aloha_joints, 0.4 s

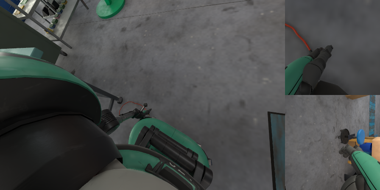R joints 133 77 -45 114 93 -115 -27, 458 -381 1000, 22 -56 -80, 67 68 -30, 96, tips 15 -36 106, 21 130 107, 4 130 108, -13 131 104, -30 124 85. L joints 16 12 -16 30 86 -22 7, 202 202 89, -11 -79 -61, -34 -55 77, 29, tips 55 -104 74, 27 -144 97, 6 -152 105, -19 -144 98, -40 -124 85. Torso joints 22. Base. Head 35 50. Camera 253 44 980, 10 37 -92, 50 -82 -28
[0.275, 0.217, -0.277, 0.532, 1.504, -0.387, 0.128, 0.30, 0.055, -0.104, 0.074, 0.027, -0.144, 0.097, 0.006, -0.152, 0.105, -0.019, -0.144, 0.098, -0.040, -0.124, 0.085, 2.320, 1.341, -0.792, 1.982, 1.629, -2.013, -0.468, 1.00, 0.015, -0.036, 0.106, 0.021, 0.130, 0.107, 0.004, 0.130, 0.108, -0.013, 0.131, 0.104, -0.030, 0.124, 0.085, 0.022, 0.000, 0.000, 0.000, 0.611, 0.871]

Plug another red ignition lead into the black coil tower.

[0.174, 0.295, -0.356, 0.751, 1.365, -0.380, 0.400, 0.29, 0.055, -0.104, 0.074, 0.027, -0.144, 0.097, -0.001, -0.150, 0.104, -0.013, -0.145, 0.097, -0.040, -0.125, 0.084, 2.319, 1.342, -0.792, 1.983, 1.629, -2.011, -0.469, 1.00, 0.015, -0.037, 0.106, 0.021, 0.129, 0.107, 0.004, 0.130, 0.108, -0.013, 0.131, 0.104, -0.031, 0.125, 0.083, 0.022, 0.000, 0.000, 0.000, 0.609, 0.871]
